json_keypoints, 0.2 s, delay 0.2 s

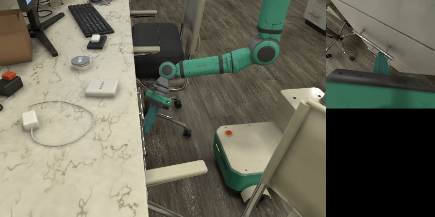R 538 79 54, 42 45 -78, 52 -83 -20, 0. Camera 573 919 837, -10 -78 -62, -99 13 0
{"arm": {"points": [487.4, 24.1, 148.4, 533.1, 87.0, 56.4, 543.4, 70.4, 52.3]}}

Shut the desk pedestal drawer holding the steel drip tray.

{"arm": {"points": [453.2, 23.5, 155.4, 487.1, 105.4, 68.1, 521.0, 50.8, 54.8]}}
